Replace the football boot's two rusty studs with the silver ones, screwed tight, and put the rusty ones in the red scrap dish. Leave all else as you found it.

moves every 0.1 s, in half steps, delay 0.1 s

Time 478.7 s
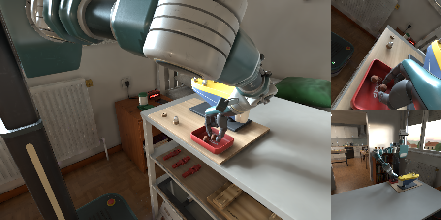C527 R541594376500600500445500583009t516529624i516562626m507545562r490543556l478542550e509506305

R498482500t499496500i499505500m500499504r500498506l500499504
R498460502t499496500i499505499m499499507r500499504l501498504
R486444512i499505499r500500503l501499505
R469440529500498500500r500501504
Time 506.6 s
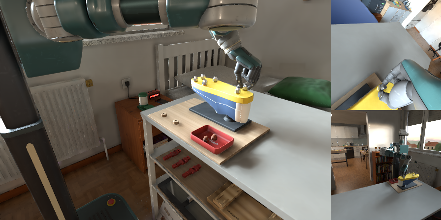C527 R573561405500600501579501439005t516533624i516560624m507545562r490543556l478542551e528497341

R496498499498598500500t501508498i501492498
R496498499500568500500t500501500i500499500
R496498499500532500500t501499500i500501500
R496500499498494500500t501499500i500502500
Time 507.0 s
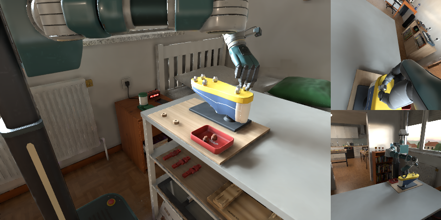C527 R572561405500600500521500402006t515532624i516560625m507545562r490543556l478542551e531500357

R498500500498458500500t501499500i500503500
R498500500500426500500t501498500i500503500
R496500497502406500500
R496498499502400500500t500498499
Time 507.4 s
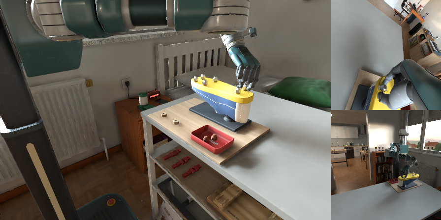C527 R573562405500600499546500411010t516529624i516563625m507545562r490543556l478542551e530500352

R498496502500398498500
R498498502500398498500t499498500i499502500m500499505r500500503l500499501
R498498502502400500500i499503501m500499506r500500504l501497503
R498498502502400500500m500500506r500499504l501497505
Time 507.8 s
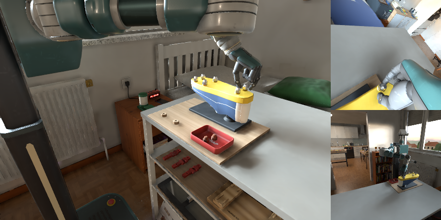C527 R573562405500600499595500467013t516527624i516565625m507545563r490543557l478542551e526499334

R498496502502402498500m500500503r500498506l501499505
R498496502502408498500i500501500m500500502r500497504l500500504
R498496502502412498500m500500502r500498503l500500503
R500498500504420501500r500500502
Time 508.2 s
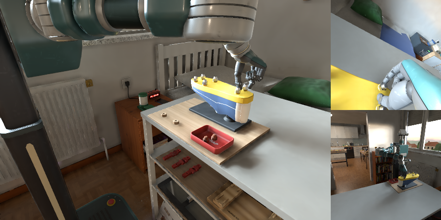C527 R573562405500600498592501539015t516526624i515568626m507544569r490541563l478540557e519500319

R500498500504428501500m499500502r500500502
R500496502502432498500m499500502l501500501
R500496502502434498500m500500502
R500496502502434500500m500500502
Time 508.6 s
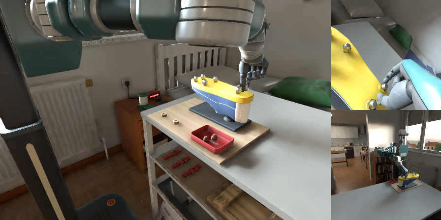C527 R573562405500600499557501582015t516526624i515568626m506544571r490540566l478539559e517501316

R500498502500430500500m500500502
R498498502500420498500
R496498501500416498500t499502500i499497500
R496498501500432500500t499508500i500491500e528496552
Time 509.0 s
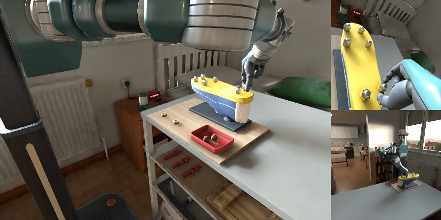C527 R573561405500600499507501600015t516526624i516568626m506544574r490540566l479539559e520503321

R496498501500452500500t500501500i500497500
R498496502500474500500t501507499i501492498m500500499r500500499l500500499
R496500499500492500500t500502500i500498500m500500501r501500500l500500501
Rt500503500i499500500r500500501l500500501
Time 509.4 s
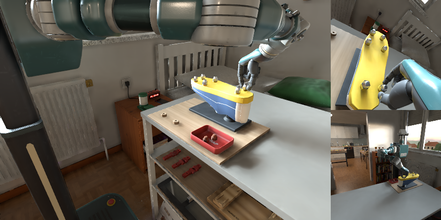C527 R573561405500600500469500595008t515530624i516563625m506544574r490540566l479539559e524502329

Ri500498499m500500501r500500501l501500500
R496500499500502500500t501508497i502489496m500500498r500500498l500500498
R498500500500516500500t502519492i504478491m500500497r500500497
R498498500500534500500t503530486i506469485m500500497r500500497l501500497
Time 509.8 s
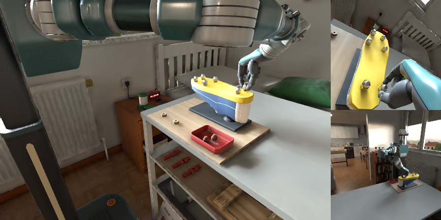C527 R573561405500600500469500595005t515533624i515562625m506544574r490540566l479539559e524503329

R496498497498558500500i506469485m500500497r500500497
R496498497498578500500t504530487m500500497r500500497l501501497
R496496497500580500500m500500497r500500497e477484455
R496498497502574498500m500500497r500500497l500500498
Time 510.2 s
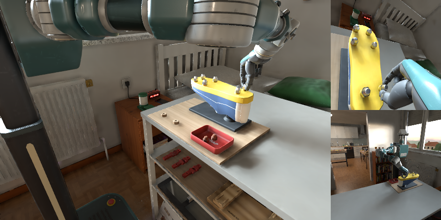C527 R573562405500600499509501600003t514534623i516560625m506544570r490540562l479539556e520501321

R498498500500572498500i506469484m500500497r500500497l500500498
R496498499500572500500
R496498497500570500500t506529486m500500497r500501498l500501498
R496498497498572500500
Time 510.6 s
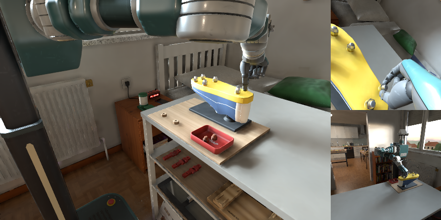C527 R573562405500600500560500580003t514535623i516561625m506544567r491540559l479540553e517499316

R496500497498580500500
R494500497498588500500m500501498r499501499l500501499
R494500497498594500500
R496500497498596502500
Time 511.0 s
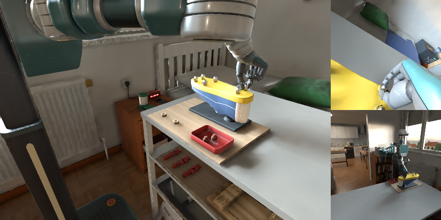C527 R573561405500600500594500533003t515535623i516561625m507545564r490541557l479541552e519499319

R496500497498598502500r500501499
R496500497498598502500
R494500497496590501500
R493498495496578501500t509529486i505470485r500501499
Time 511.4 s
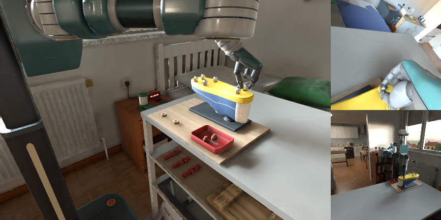C527 R573561406500600501593500462003t512534623i517560624m507545563r490542556l478542551e526501334

R493498495498564502500
R493498495498552502500t513530486e512484547
R490498496498536502500e510482538
R490498496498524502500t511524491i502478490e504496521
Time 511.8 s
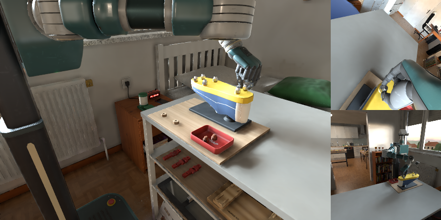C527 R573561405500600501564500423003t509534623i518558624m507545563r490543556l478542551e530501346

R492500497500514502500t505508498i500493497e504504515
R492500497500508502500t501500500i499501500
R492500497498504502500t502499500i499502500
Rt501499500i499502500
